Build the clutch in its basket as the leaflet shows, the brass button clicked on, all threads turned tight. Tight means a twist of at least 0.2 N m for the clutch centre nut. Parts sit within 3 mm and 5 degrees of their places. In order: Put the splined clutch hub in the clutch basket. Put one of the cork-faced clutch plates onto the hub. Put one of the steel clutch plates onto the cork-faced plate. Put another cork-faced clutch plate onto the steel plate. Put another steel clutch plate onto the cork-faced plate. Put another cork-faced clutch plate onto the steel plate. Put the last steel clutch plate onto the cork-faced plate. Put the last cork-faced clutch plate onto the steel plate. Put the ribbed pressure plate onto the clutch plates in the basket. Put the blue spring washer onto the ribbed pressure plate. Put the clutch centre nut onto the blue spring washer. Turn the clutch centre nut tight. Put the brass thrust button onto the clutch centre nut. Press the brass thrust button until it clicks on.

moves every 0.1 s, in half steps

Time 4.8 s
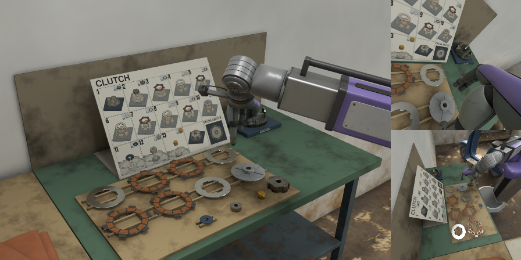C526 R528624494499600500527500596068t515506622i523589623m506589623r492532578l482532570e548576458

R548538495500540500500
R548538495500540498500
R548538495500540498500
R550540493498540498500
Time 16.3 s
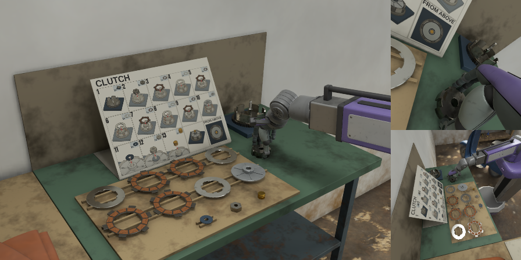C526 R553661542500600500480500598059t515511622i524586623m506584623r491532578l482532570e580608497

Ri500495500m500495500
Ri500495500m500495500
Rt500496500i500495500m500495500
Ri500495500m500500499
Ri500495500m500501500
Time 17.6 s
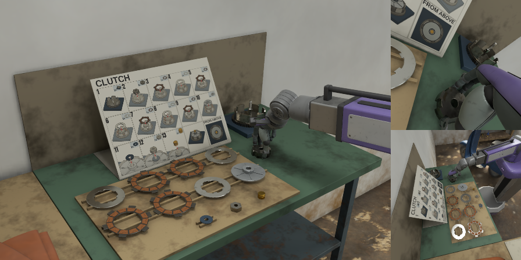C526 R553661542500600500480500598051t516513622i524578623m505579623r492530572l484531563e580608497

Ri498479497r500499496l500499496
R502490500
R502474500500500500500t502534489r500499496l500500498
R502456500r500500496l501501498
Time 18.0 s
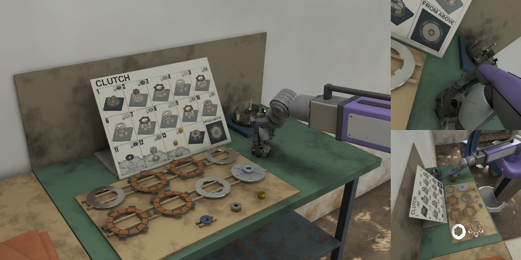C526 R553659542500600500480500598051t516513623i524579623m505579623r492529568l483530559e580606497

R504442500
R504448500r500500496l500501499
R502468500
hold
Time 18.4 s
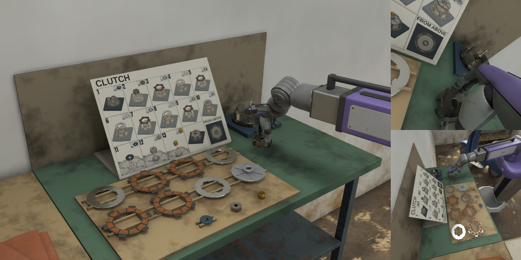C526 R553651542500600500480500598051t516513623i524579623m505579623r492529565l483531556e580599497

R502496498
hold
hold
Rt501535489r500500498
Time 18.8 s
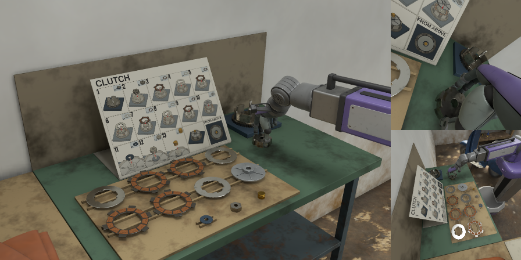C526 R553651542500600500480500598051t516513623i524578623m505579623r492529565l483531556e580599497

R503486508
R502468522
R500452544500502500500
R499446568
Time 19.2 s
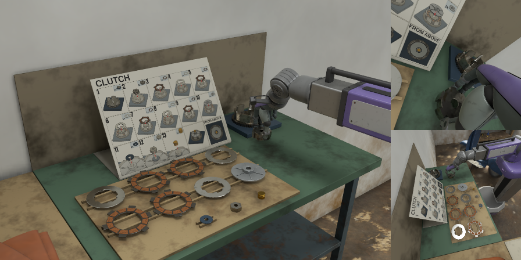C526 R553645547500600500481500598051t515513623i524578623m505579623r492529564l483531556e579596500

R499446591498504500500
R498446603498506502500
R497450611
R497460613500506502500
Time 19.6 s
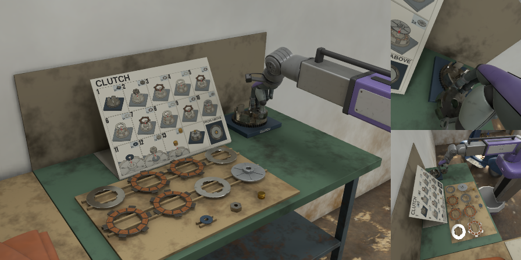C526 R552636567499600498484501599051t515513623i524578623m505579623r492529564l483531556e576587518

R497472613
R498484607500506500500
R498490599
R498496585500504502500
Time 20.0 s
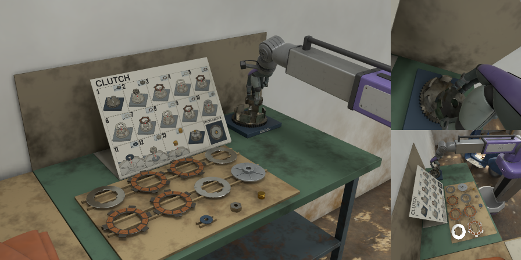C526 R551633588499600498487502599051t515513623i524578623m505579623r492529564l483531556e573584539

R499496568
R501498552502502502500
R501496532
R502496516
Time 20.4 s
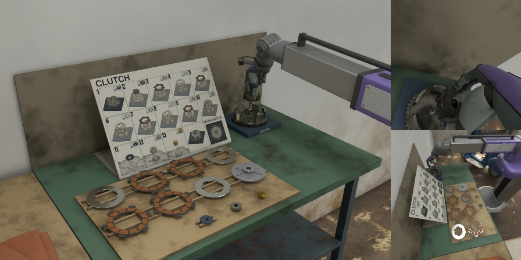C526 R550634597498600498488502599051t515513623i524578623m505579623r492529564l483531556e572585549

hold
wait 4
R504496498
hold
hold
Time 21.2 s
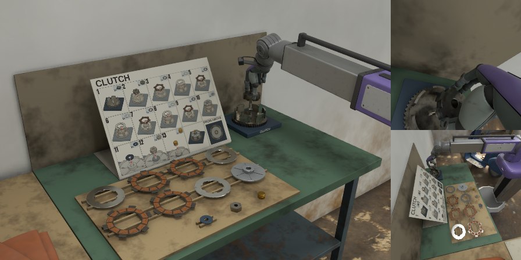C526 R550634597498600498488501599051t515513623i524578623m505579623r492529564l483531556e572585550

R502494498
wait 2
R500502502498502500500
R498508504498504500500
R498516502
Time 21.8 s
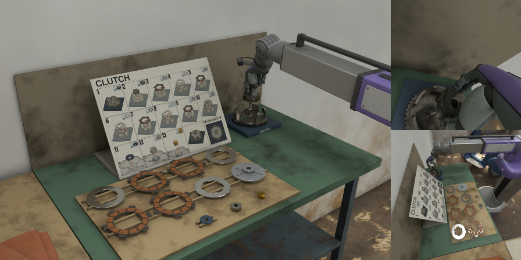C526 R550635598499600497490502599051t515513623i524578623m505579623r492529564l483531556e571585550

R500522500
R502530498
R502532500
R502534500
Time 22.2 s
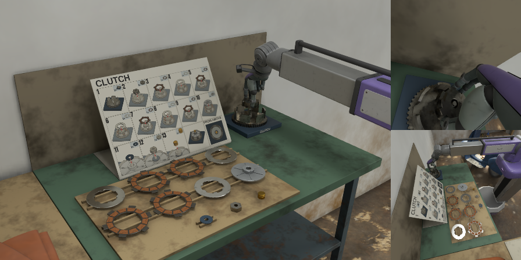C526 R550642598498600497490502599051t515513623i524578623m505579623r492529564l483531556e571591550

R502536500
R504536498
R504534498
R502532498
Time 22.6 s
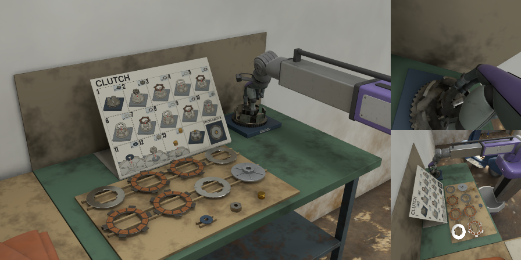C526 R550649598498600498490502599051t514513623i524578623m505579623r492529564l483531556e571597550

R502526498
R502514498
hold
hold
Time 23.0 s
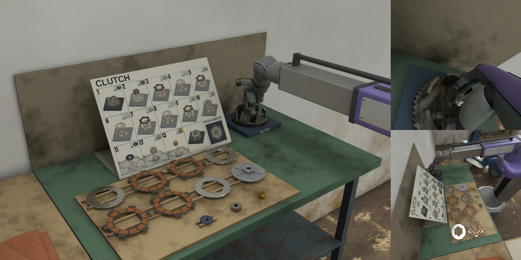C526 R550652598499600498490502599051t514513623i524578623m505579623r492529564l483531556e571601550

hold
R502498500t502526494i498484498m501484496
Rt501509499i499495500m500495499r500500499
Rt500499500i500501500m500501500r500500501l501500500
Rr499500500l500500499
Ri500501500m499501500r500500499l499500500
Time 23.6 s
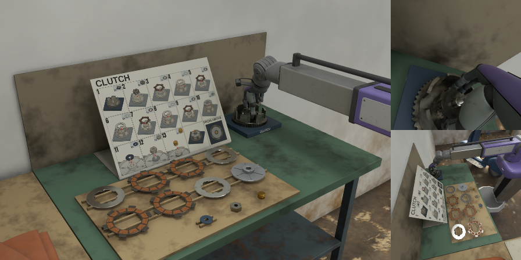C526 R550652598499600498490502599055t513511623i524581623m506580623r492529564l483531556e571601550

Rt501500500m499501500r500500499l500500501
Rt501498500i500503500m499504500l500500501
Rt501494499i500506500m500508500r500500503l501499504
Rt502495499m500510500l500500508
Rt501498500m501511500r499501509l500499508
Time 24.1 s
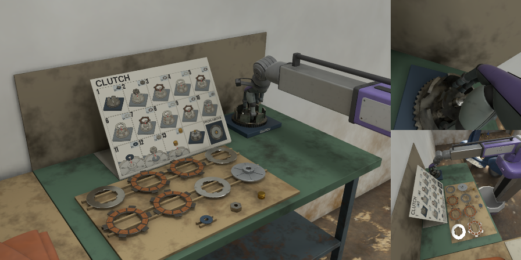C526 R550652598499600498490502599064t514506622i524587623m506583623r492529568l482531561e571601550

R504496502t501502500m501511499r499501506l500501508
R504480502m500511499
R504460502m500510499r500501503l500502504
R504440502t500501500m499508500r500501503l500502504
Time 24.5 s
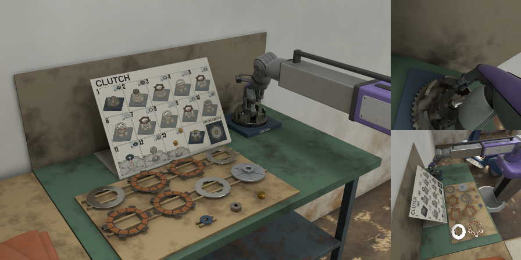C526 R550648598499600498490502599067t515508622i524587623m507592622r491530575l482532567e571598550

R504426502r500501503l500501502
R502424500m499498500r500501502l500501502
R502432498m500493500
R502458498
